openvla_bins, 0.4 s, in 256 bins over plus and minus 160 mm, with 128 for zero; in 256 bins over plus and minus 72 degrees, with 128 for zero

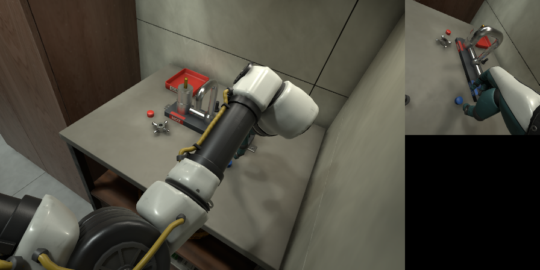R 74 27 597, -11 70 70, -27 -70 66, 21, tips 15 22 124, 15 72 125, 6 43 74, -10 41 65, -21 39 59. Base. Camera 500, 11 -71 -70

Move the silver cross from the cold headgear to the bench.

142 69 105 128 128 128 56 128 128 128 128 128 128 128 128 128 128 128 128 128 128 128 128 128 128
